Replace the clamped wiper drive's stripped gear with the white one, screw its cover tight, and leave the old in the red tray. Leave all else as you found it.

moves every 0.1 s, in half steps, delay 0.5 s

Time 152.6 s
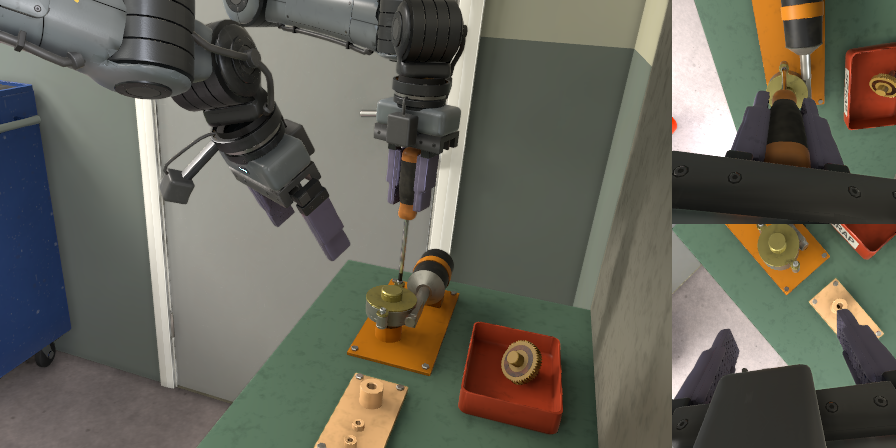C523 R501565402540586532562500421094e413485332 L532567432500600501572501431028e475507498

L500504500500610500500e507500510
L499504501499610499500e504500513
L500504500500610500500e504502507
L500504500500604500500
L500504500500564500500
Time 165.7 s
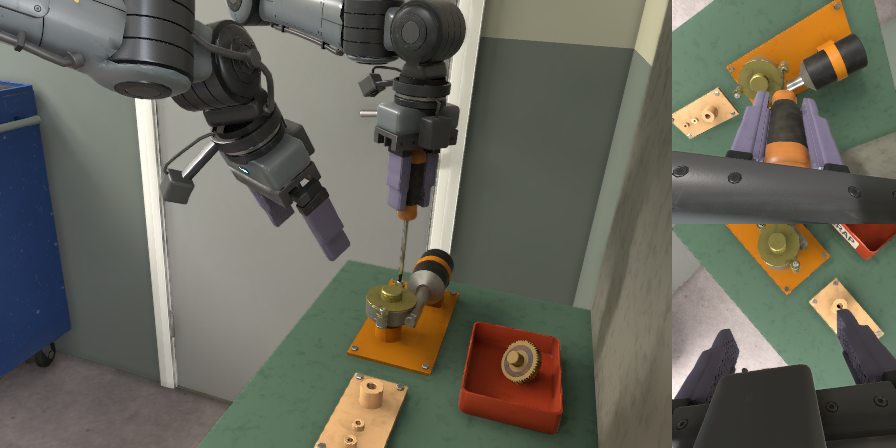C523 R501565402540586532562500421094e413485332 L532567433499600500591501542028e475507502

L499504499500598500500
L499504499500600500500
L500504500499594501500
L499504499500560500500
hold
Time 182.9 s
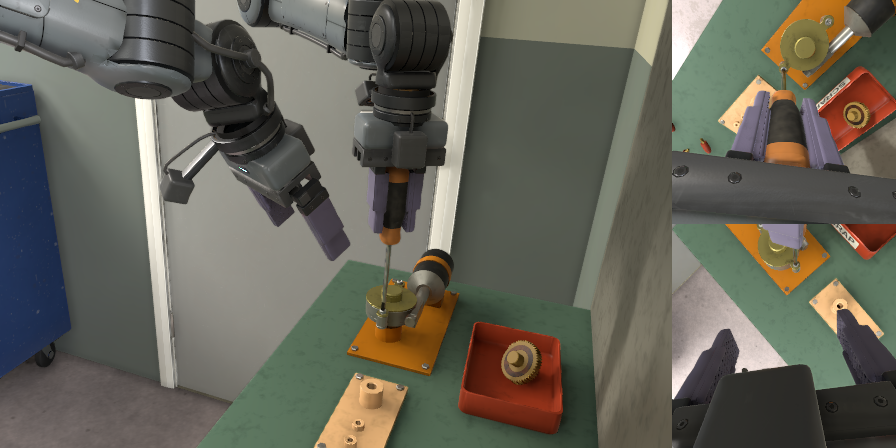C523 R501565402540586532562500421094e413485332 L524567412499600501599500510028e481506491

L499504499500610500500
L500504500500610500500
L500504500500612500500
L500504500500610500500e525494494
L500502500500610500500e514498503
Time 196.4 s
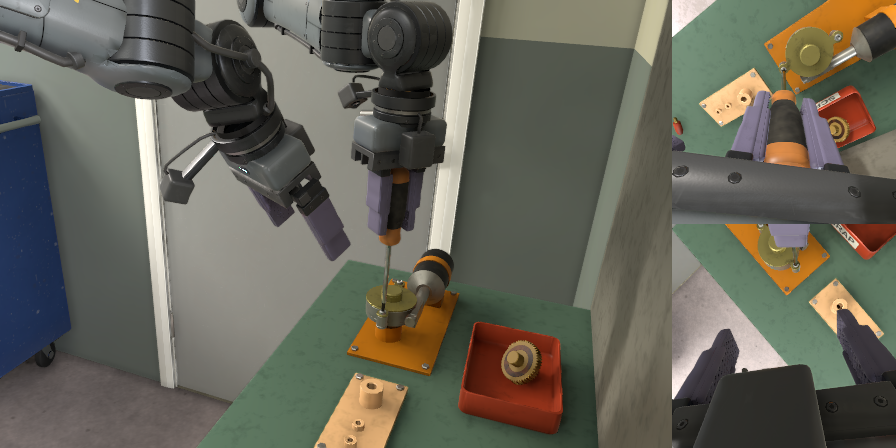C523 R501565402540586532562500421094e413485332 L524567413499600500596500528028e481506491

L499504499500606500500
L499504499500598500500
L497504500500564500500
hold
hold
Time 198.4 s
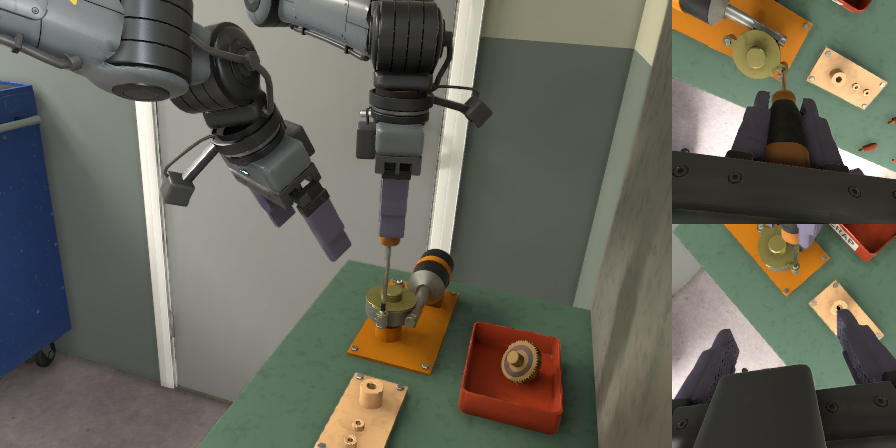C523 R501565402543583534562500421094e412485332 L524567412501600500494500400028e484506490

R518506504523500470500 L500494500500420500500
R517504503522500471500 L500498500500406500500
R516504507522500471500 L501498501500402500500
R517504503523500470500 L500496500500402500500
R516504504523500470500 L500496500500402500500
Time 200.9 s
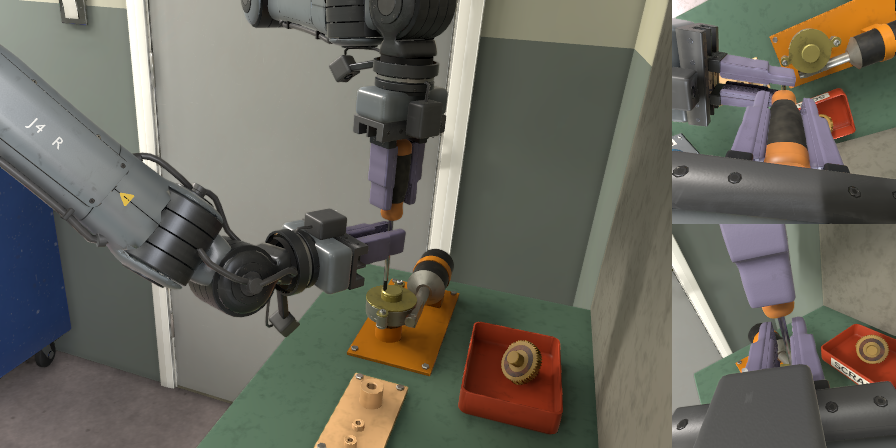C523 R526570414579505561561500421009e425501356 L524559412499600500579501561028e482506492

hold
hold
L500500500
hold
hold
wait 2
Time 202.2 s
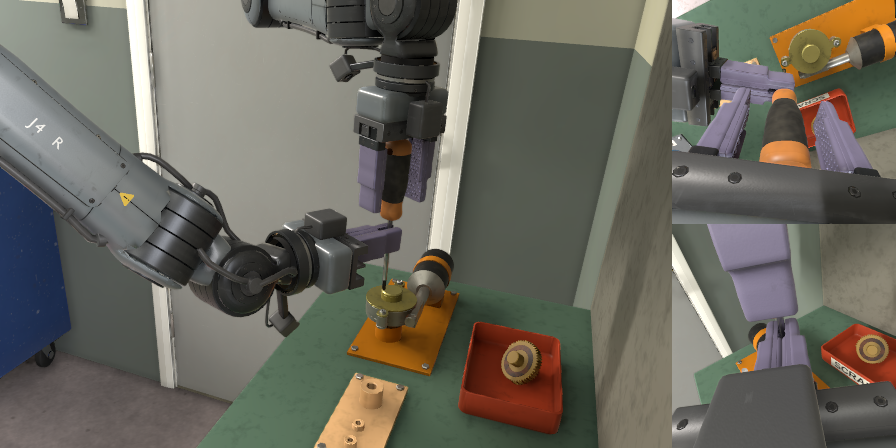C523 R526570414579505561561500421004e425501356 L524559412499600500579501561060e482506492

R500500503497500503500 L499502593
R499502504493498504500 L517502594
R496506510489496509500 L530502593
R496510516480494515500 L534502591
R493512519476492519500 L534502594
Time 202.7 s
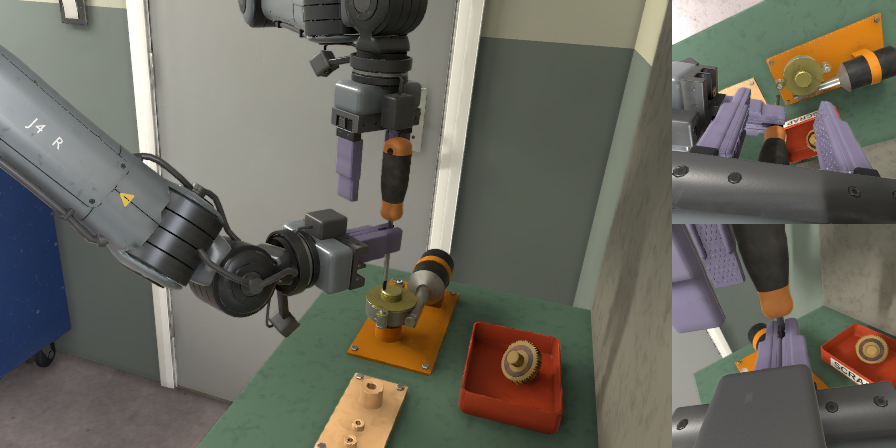C523 R526570414579505561561500421004e425501356 L517559423499600500579501561060e478507503

R489512520474492522500 L534502594
R488514521472492523500 L534502588
R489514523472490520500 L531502580
R492514520472490520500 L525502563
R490516519474492522500 L516502541
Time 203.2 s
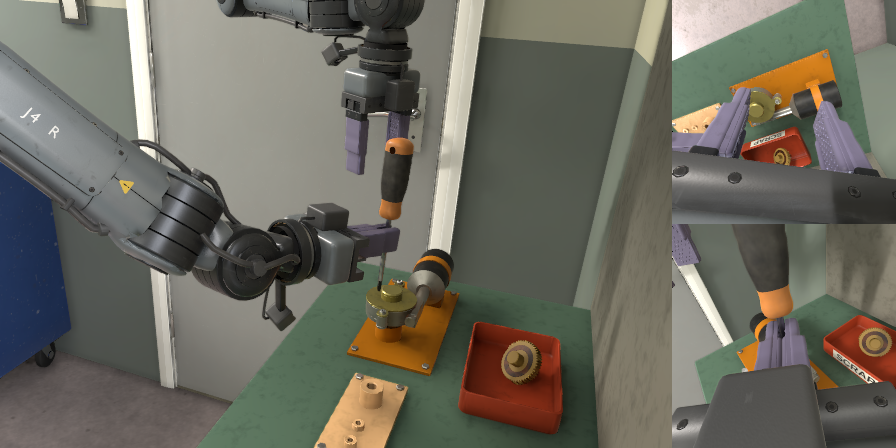C523 R525572417575520563564496424004e423499352 L523560452499600500579501561060e463504519

R488520519472490523500 L509500522
R490522519472490523500e531500499
R492524517474492522500e534504505
R489528514474492522500
R488532516472490523500
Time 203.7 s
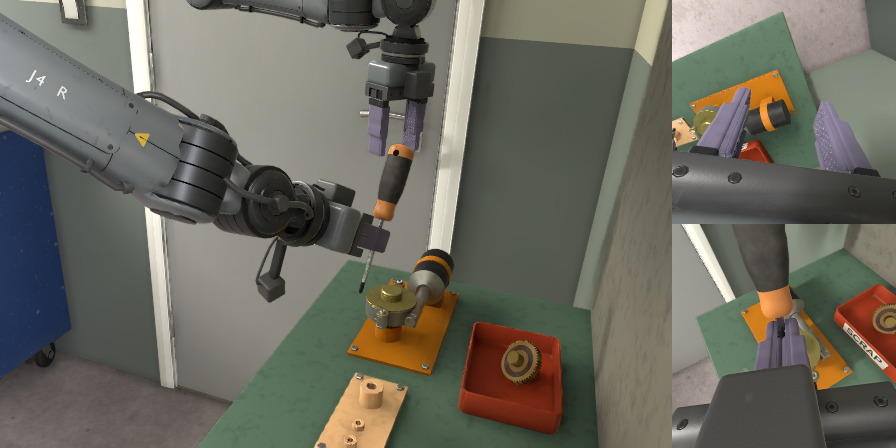C523 R522575422564548560571492430004e424498348 L530560472498600500579501561060e453502517

R489534514471490522500
R490536513472490520500
R488538513474492522500
R490538513474492522500
R490538513472490523500
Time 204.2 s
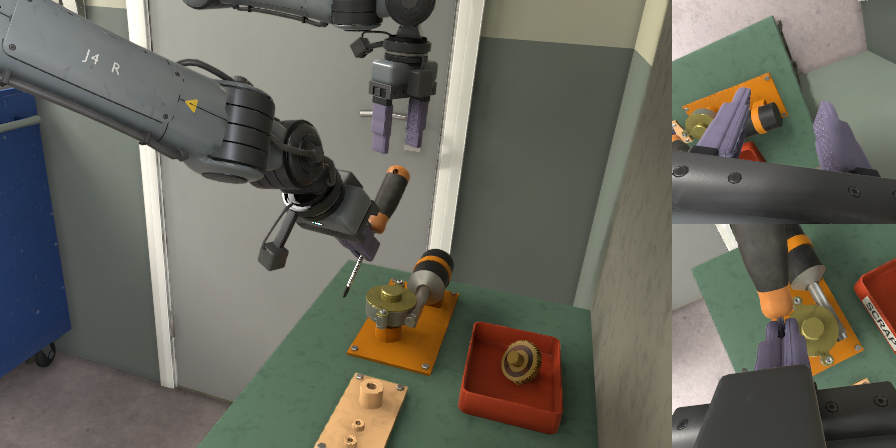C523 R519583427544577546579491440004e434499351 L531560475499600500579501561060e452502517

R489536512472490523500
R488536513472492520500
R489538512472492520500
R489538512475492520500
R494538509482494516500
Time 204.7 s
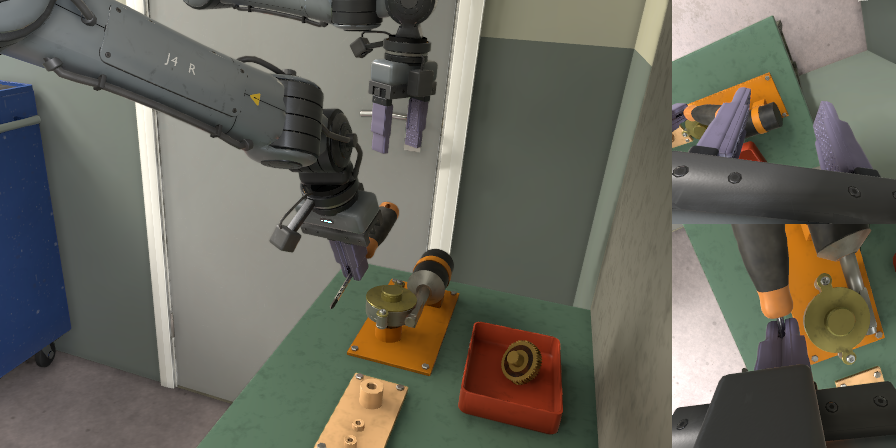C523 R516593430525592529586493449004e444502360 L531560475499600500579501561060e453502517

R496544504
R499540499499500501500
R499528499
R501514501499500499500
hold
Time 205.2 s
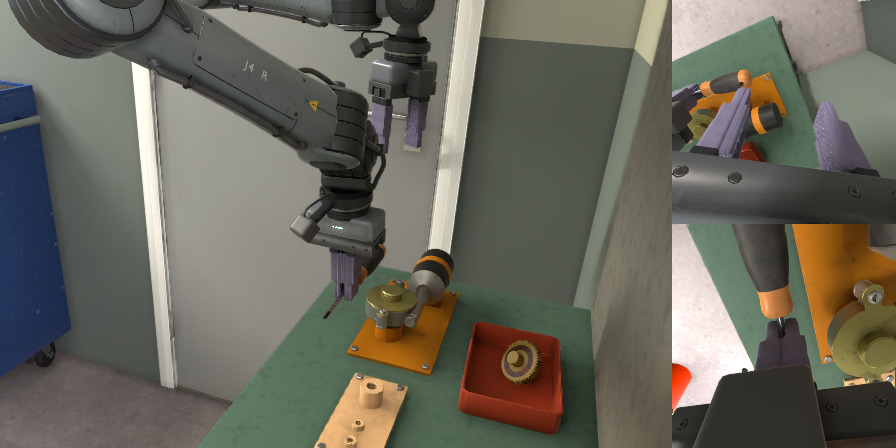C523 R513605434502600503591499458004e460502382 L531560475499600500579501561060e453502517

hold
R499502499
hold
hold
hold
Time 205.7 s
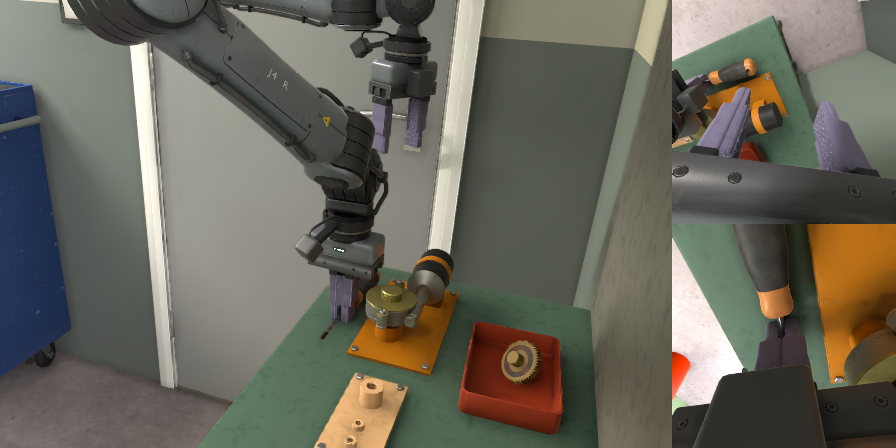C523 R512612434500600500591500459004e463501387 L531560475499600500579501561060e453502517

R500500500500500500525
hold
hold
hold
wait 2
R500498500
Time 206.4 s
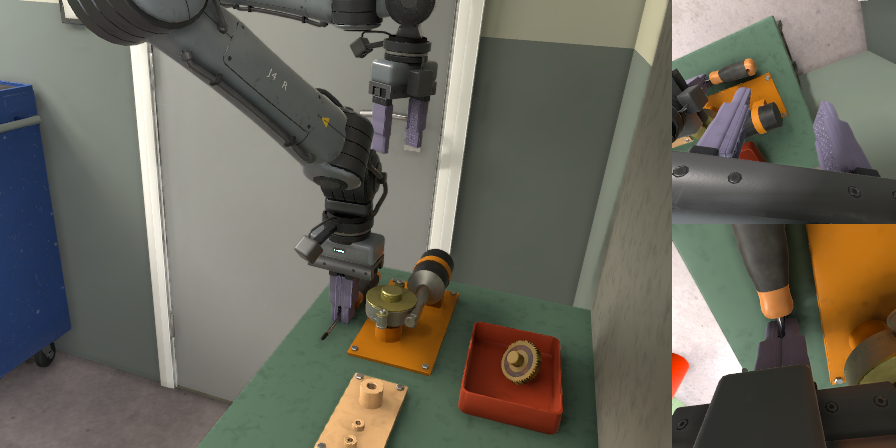C523 R512613434501600500591500459004e463501386 L531560475499600500579501561060e453502517

R500490500
R500480500
R497460500
R496442499500500503530
R490430487
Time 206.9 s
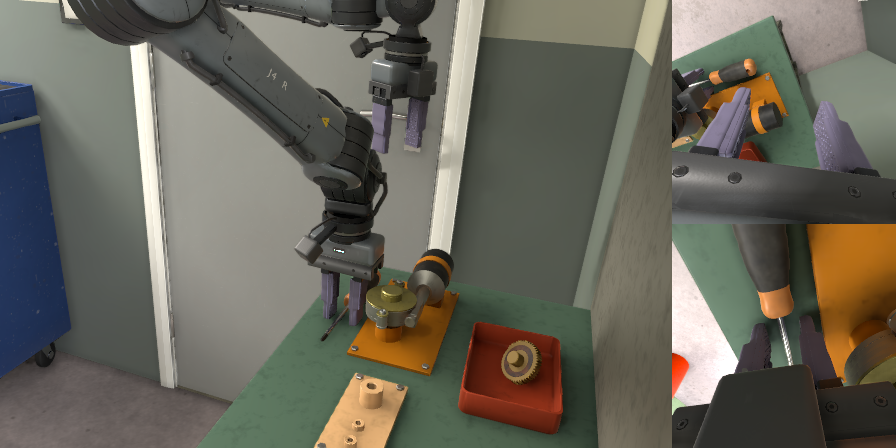C523 R512613434501600500591499459029e463501386 L531560475499600500579501561060e453502517

R483424475500500500500
R468428461
R461436454
R462446455
R468456461
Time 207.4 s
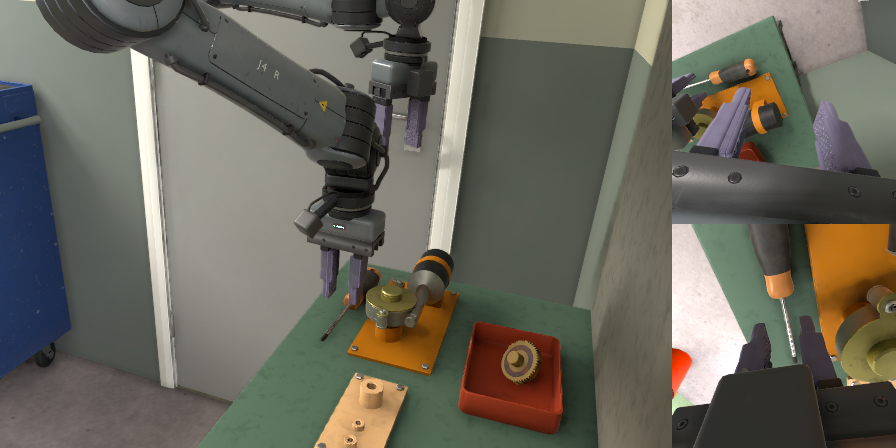C523 R512602434500600500591500459029e459502381 L531560475499600500579501561060e452502517

R478468474
R486482483e482500499
R494492492e494500497
hold
hold
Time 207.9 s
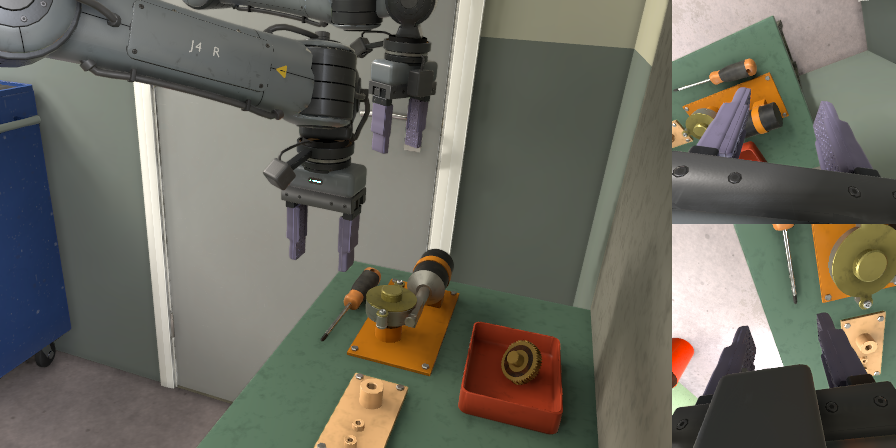C523 R503584423500600500591500459059e442505371 L531560475499600500579501561060e452502517

hold
hold
hold
hold
hold
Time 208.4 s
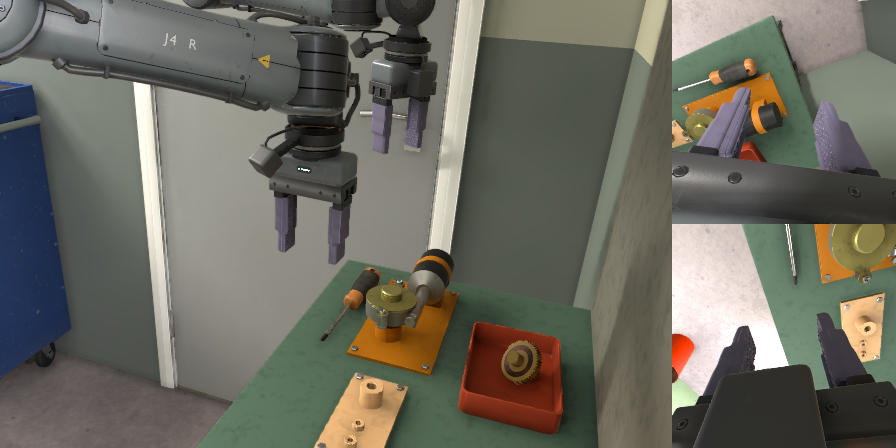C523 R500580420500600500591500459059e437505370 L531560475499600500579501561060e452502517

hold
hold
hold
hold
hold
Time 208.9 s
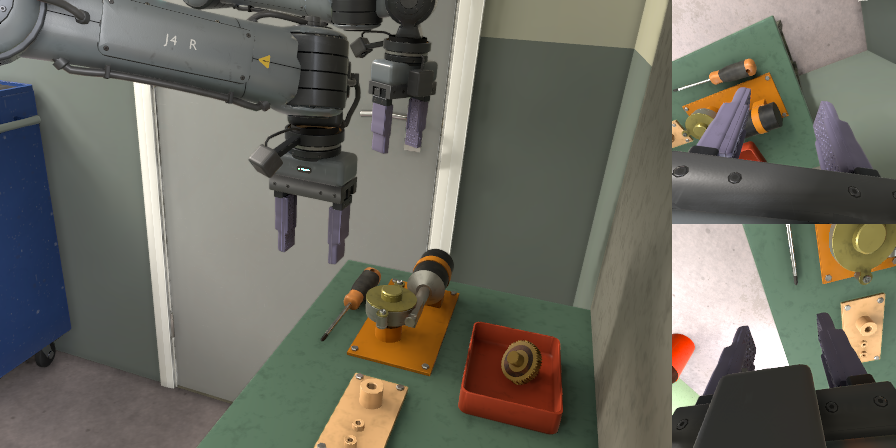C523 R500580420500600500591500459059e437505371 L531560475499600500579501561060e453502517

hold
hold
hold
hold
hold
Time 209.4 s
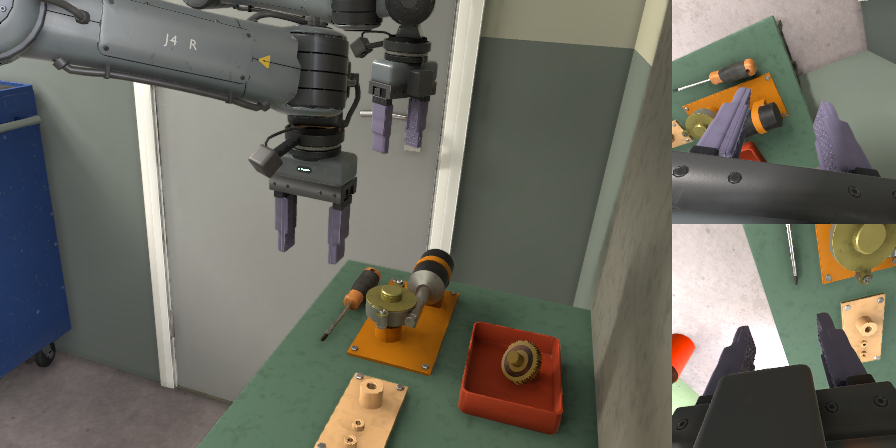C523 R500580420500600500591500459059e437505371 L531560475499600500579501561060e453502517

done
